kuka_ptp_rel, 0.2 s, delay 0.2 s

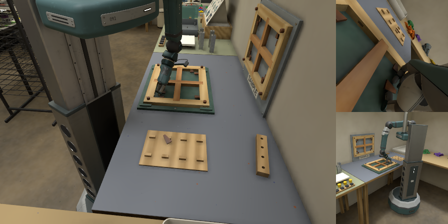R joints -92 87 86 46 158, 51 303 809, -22 -7 -97, 33 -94 0, 13, tips 17 27 107, 17 67 107, 6 43 74. Torso joints 900. Base. Camera 572 -390 1366, -45 65 -62, 82 57 1

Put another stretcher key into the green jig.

GRIP(6.3)
SET_thumb({thumb_x 0.5, thumb_y 2.6, thumb_z 0.0})
SET_index({index_x 0.5, index_y -2.0, index_z 0.5})
